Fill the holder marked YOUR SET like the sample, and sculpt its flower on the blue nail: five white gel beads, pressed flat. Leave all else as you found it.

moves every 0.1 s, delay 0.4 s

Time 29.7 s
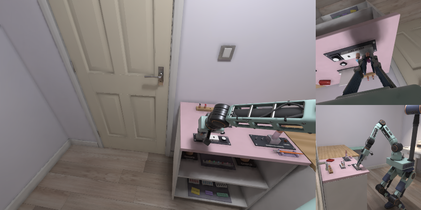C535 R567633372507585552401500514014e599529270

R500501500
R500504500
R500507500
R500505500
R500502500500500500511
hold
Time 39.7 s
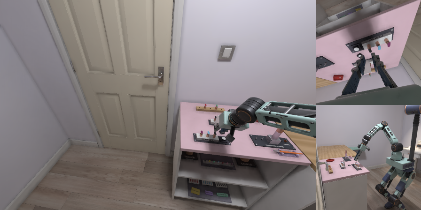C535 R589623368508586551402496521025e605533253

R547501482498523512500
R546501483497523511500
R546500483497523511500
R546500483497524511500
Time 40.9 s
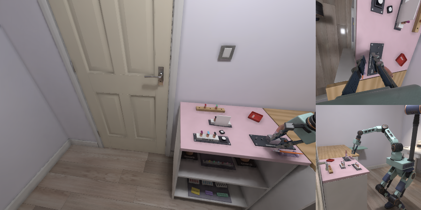C535 R647622347505593536477466591025e614544241

R506509501
R502505501
hold
hold
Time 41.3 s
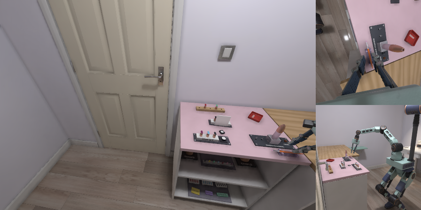C535 R663623341504595531509469595025e616547245

R500500500
hold
hold
hold
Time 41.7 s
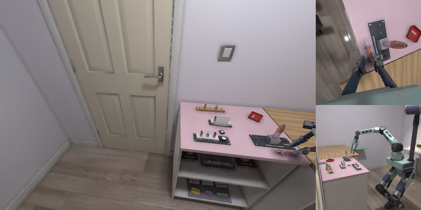C535 R666626341504595531513469594025e617548246

R502511505500501500492
R504523510
R505528511500500500500
R503525509
R501519507
R501512504
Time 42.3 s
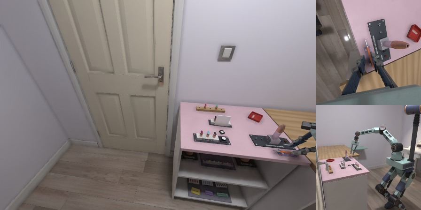C535 R667627342504595531514469594025e618549247

R500505501
hold
hold
hold
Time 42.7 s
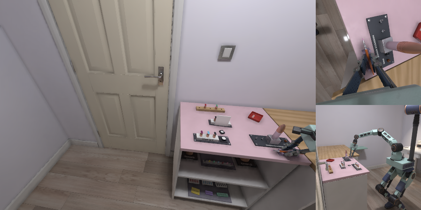C535 R668639346504595530514469594017e621554250

R500500500500500500483
hold
hold
hold
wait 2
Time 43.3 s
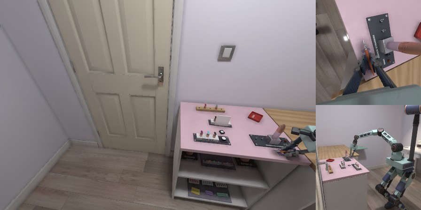C535 R668640346504595531514469594017e621555251

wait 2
R500486500
R499472501
R495461502500499497500
R488457505500498494500
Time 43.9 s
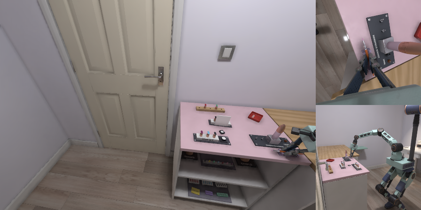C535 R668640346504595530514469594007e621555251

R475463510499497489500e478467498
R464475515498496484500
R456486517497494480500
R453492518497494479500
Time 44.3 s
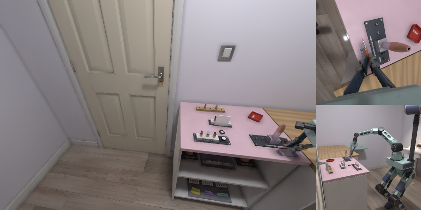C535 R667629347506595531513469594007e618550250

R453494518496494479500
R453494518496494479500
R454494518495495480500
R453494519495496480500
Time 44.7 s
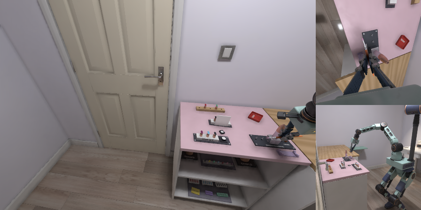C535 R653617352526592529500470595007e605533251

R454494519494496480500
R455495518494496480500
R458503516494497481500
R462513515495497483500
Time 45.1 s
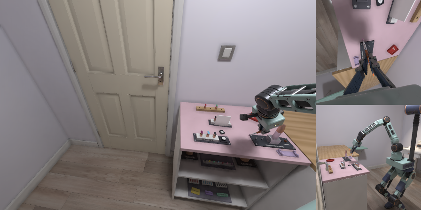C535 R632615360552581527482479596007e585518264

R476522510497498490500
R490526504499499496500e512521528
R498522501e516518516
R500515500e513513509
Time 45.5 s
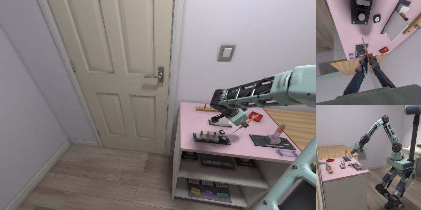C535 R612613368573564524473494596007e577518281

R500507499e507507504
Re502502500
R500500500
hold
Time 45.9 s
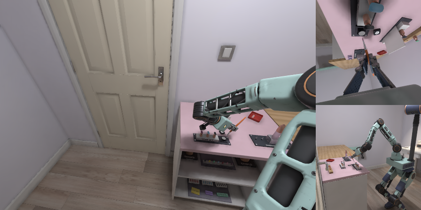C535 R605623371578557524471500596007e582527294

hold
hold
hold
R500501500
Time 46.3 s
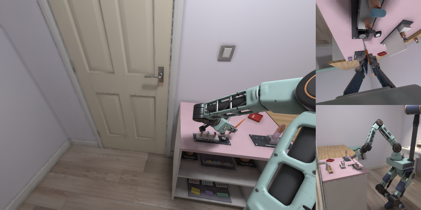C535 R605625371578558524471500596007e584528295

R500503500
R500503499
R500502499
R500502500
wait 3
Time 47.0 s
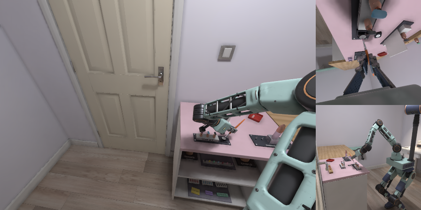C535 R605626370578558524471500596007e584529295

R499501501
R499501503
R499501503
R499499503
R497489503
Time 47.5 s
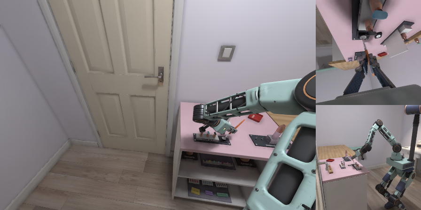C535 R606626370578558524471500596007e584529295

R494479502
R483473502
R470475504
R460485505e481496511
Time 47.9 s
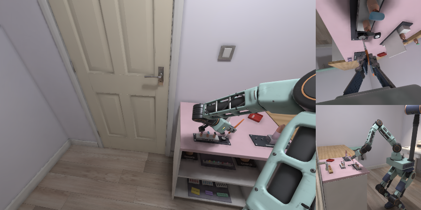C535 R605626371578558524470500596007e584530296

R460496505499501499500e483503518
R470502504e489506517
R483505502500500500500
R493505501
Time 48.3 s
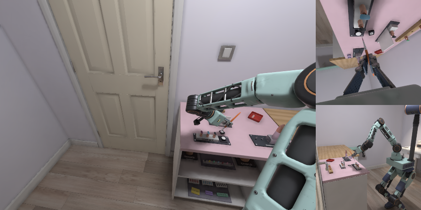C535 R595615373578558525470499596007e579525293

R498504500
hold
R501501500
hold
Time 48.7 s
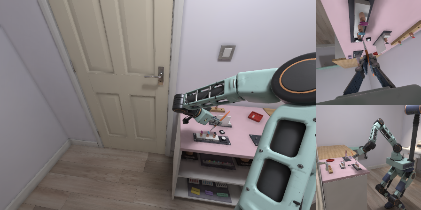C535 R584616374578557524471500596007e574527300

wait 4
R500501500
R501503500
hold
R500502500
hold
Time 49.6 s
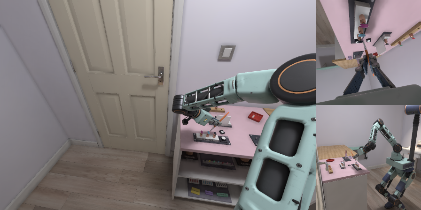C535 R584617374578557524471500596007e574527301

R500501500
hold
hold
R500499500
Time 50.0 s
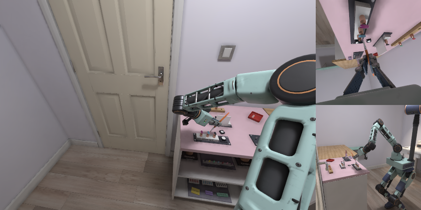C535 R584618374578557524471500596007e574528301

R500497500
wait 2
R500501500
R500502500
R500502500
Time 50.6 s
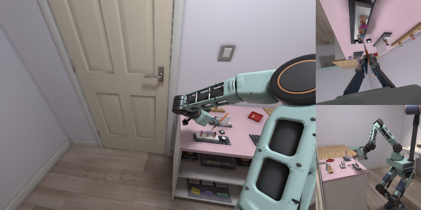C535 R584617374578557524471500596007e574527301

R500502500
hold
hold
hold
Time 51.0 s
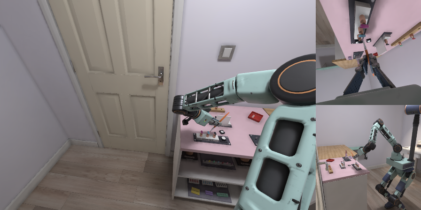C535 R584617374578557524471500596007e574528301

hold
hold
hold
hold
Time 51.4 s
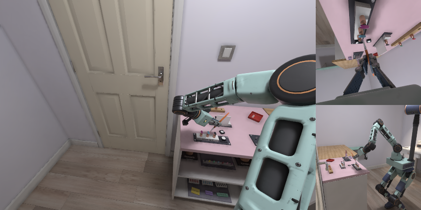C535 R584618374578557524471500596007e574528301

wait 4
R500497500
R502494500
R514493498
R528496497
R539497496
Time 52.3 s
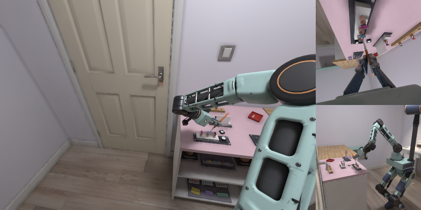C535 R584618374578557524471500596007e574528301

R542499494
R534511494e511500490
R524523495e511507502
R512524497e509510508
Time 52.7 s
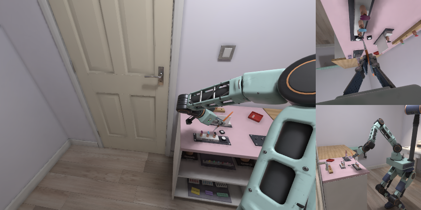C535 R590616374578557524471500596007e576526297

R504519498
R499512500
R499507500
R499503501
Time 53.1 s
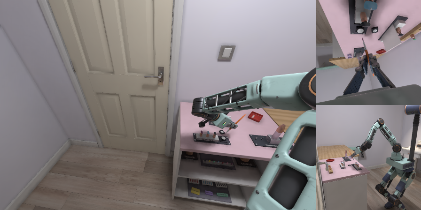C535 R605620371578557524471500596007e582526293

R499501502
R499501503
R499499503
R497489502
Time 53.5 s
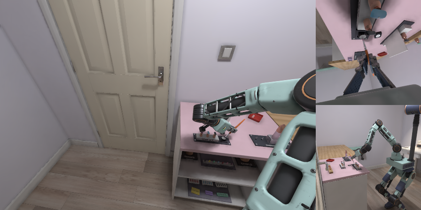C535 R606626371579557524471500596007e584529296

R494478501
R482473501
R468475502
R459485503e480495509
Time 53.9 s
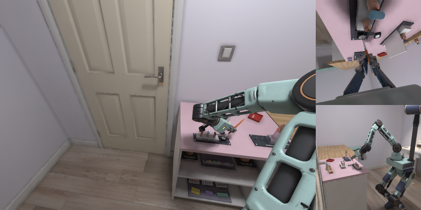C535 R606626372578557524471500596007e584530296

R459496503
R469502503
R482505502
R492506501
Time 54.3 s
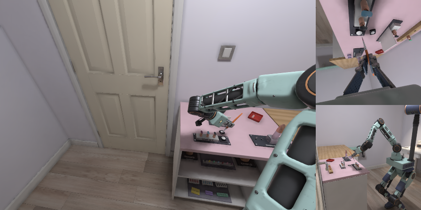C535 R600617372578558524471500596007e579525293

R498504500
hold
hold
R500500500
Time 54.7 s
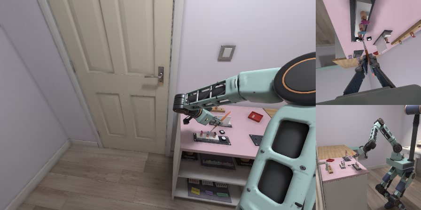C535 R584616373579557524471500596007e574526300

hold
hold
R500502500
R500503500
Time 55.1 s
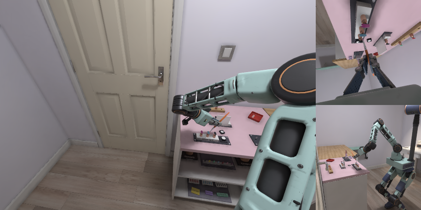C535 R583617373578557524471500596007e574527300

R500503500
hold
R501501500
R501501500
R500501500
hold
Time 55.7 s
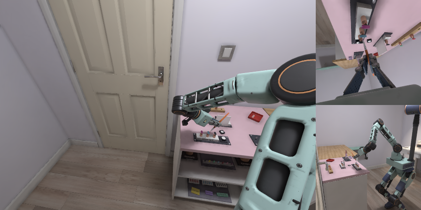C535 R583617373578557524471500596007e574527301

hold
R500499500
R500497500
hold
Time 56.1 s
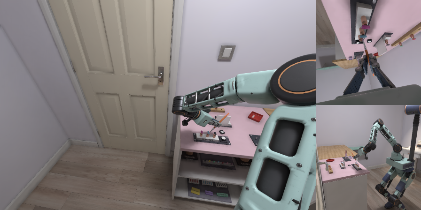C535 R583618373578557524471500596007e574527301

R500500500
hold
R500502500
R500502500
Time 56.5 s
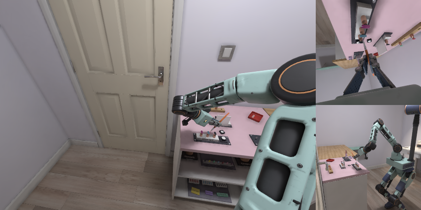C535 R583617373578557524471500596007e574527301

hold
R500501500
hold
hold
